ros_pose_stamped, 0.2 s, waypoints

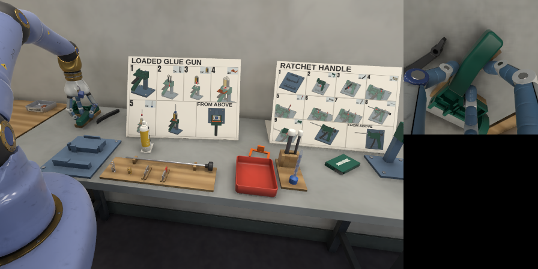R 664 130 26, 0 0 -100, -4 100 0, 40, tips 0 -27 148, 24 15 147, -24 15 147. Base. Camera -222 -314 443, 86 -5 -50, -4 -100 2
pose: {position: {x: 0.6639, y: 0.1305, z: 0.0257}, orientation: {x: 0.022, y: -1.000, z: 0.000, w: 0.002}}
gripper: {position: 0.0400}
thumb: {thumb_x: 0.0000, thumb_y: -0.0273, thumb_z: 0.1480}
index: {index_x: 0.0243, index_y: 0.0152, index_z: 0.1474}
middle: {middle_x: -0.0239, middle_y: 0.0146, middle_z: 0.1473}
base: {forward: 0.0000, left: 0.0000, turn_left: 0.000}

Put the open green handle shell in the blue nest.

pose: {position: {x: 0.6639, y: 0.1307, z: 0.0254}, orientation: {x: 0.022, y: -1.000, z: -0.001, w: 0.002}}
gripper: {position: 0.0175}
thumb: {thumb_x: 0.0000, thumb_y: -0.0151, thumb_z: 0.1414}
index: {index_x: 0.0109, index_y: 0.0061, index_z: 0.1399}
middle: {middle_x: -0.0110, middle_y: 0.0056, middle_z: 0.1398}
base: {forward: 0.0001, left: 0.0000, turn_left: 0.000}
